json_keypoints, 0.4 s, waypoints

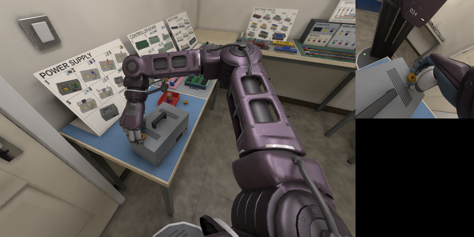R 408 -80 131, 0 1 -100, -77 64 1, 25, tips 13 21 105, 20 58 105, 6 58 105, -8 34 55, -18 33 50. Base. Head -31 46. Camera 120 -44 482, 60 -36 -72, -51 -86 0
{"arm": {"points": [408.2, -80.4, 250.7, 425.4, -93.9, 130.6, 390.7, -65.1, 130.8], "thumb": [12.6, 20.5, 104.7], "index": [19.9, 58.1, 105.2], "middle": [5.5, 58.4, 105.2], "ring": [-8.5, 33.8, 55.4], "little": [-18.2, 33.4, 49.6]}, "base": [0.0, 0.0, 0.000], "head": [-0.538, 0.798]}

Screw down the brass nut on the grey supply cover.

{"arm": {"points": [407.8, -78.9, 249.7, 417.3, -86.3, 129.7, 398.5, -70.6, 129.8], "thumb": [12.6, 24.9, 104.8], "index": [19.9, 53.1, 105.2], "middle": [5.5, 52.5, 105.2], "ring": [-8.5, 33.8, 55.1], "little": [-18.0, 33.4, 49.7]}, "base": [0.1, -0.2, 0.001]}
